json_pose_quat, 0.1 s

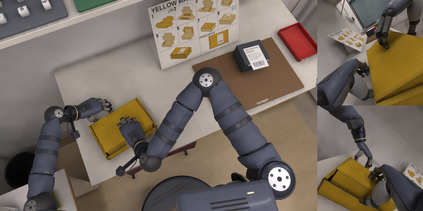R 455 64 960, 34 2 -94, 94 4 34, 58, tips 15 9 125, 21 81 125, 4 83 125, -12 77 121, -27 79 109. L 583 115 909, -12 -23 -97, -13 97 -21, 45, tips 15 -17 125, 21 -77 126, 4 -77 125, -12 -78 121, -28 -79 109. Base. Camera 173 81 1945, 31 -18 -94, -49 -87 0
{"right": {"position": [0.455, 0.064, 0.960], "rotation": [0.117, 0.680, 0.713, 0.124], "gripper": 0.058, "thumb": [0.015, 0.009, 0.125], "index": [0.021, 0.081, 0.125], "middle": [0.004, 0.083, 0.125], "ring": [-0.012, 0.077, 0.121], "little": [-0.027, 0.079, 0.109]}, "left": {"position": [0.583, 0.115, 0.909], "rotation": [0.066, 0.058, -0.990, 0.111], "gripper": 0.045, "thumb": [0.015, -0.017, 0.125], "index": [0.021, -0.077, 0.126], "middle": [0.004, -0.077, 0.125], "ring": [-0.012, -0.078, 0.121], "little": [-0.028, -0.079, 0.109]}, "base": [0.000, 0.000, 0.000]}

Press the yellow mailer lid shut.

{"right": {"position": [0.453, 0.066, 0.960], "rotation": [0.032, 0.690, 0.723, 0.035], "gripper": 0.041, "thumb": [0.015, 0.015, 0.125], "index": [0.021, 0.078, 0.125], "middle": [0.004, 0.080, 0.126]}, "left": {"position": [0.583, 0.115, 0.908], "rotation": [0.066, 0.057, -0.990, 0.110], "index": [0.022, -0.077, 0.125], "middle": [0.004, -0.078, 0.126]}}
